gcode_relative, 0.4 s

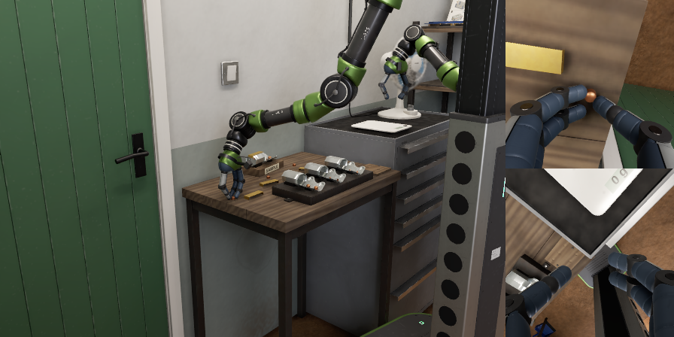R 409 -196 285, 0 0 -100, -52 -85 0, 39, tips 0 -29 145, 12 28 146, -12 28 146. L 442 555 19, 0 0 -100, -28 96 0, 6, tips 0 12 145, 12 -12 146, -12 -11 146. Base. Camera -891 1354 558, 80 -53 -28, -56 -83 -2

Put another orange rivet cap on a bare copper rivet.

T1 G91 G1 X0.0 Y0.0 Z0.0 A0.0 B0.0 C0.0 S39.1
T2 G91 G1 X-2.5 Y-5.2 Z47.4 A0.5 B0.0 C-1.0 S3.4
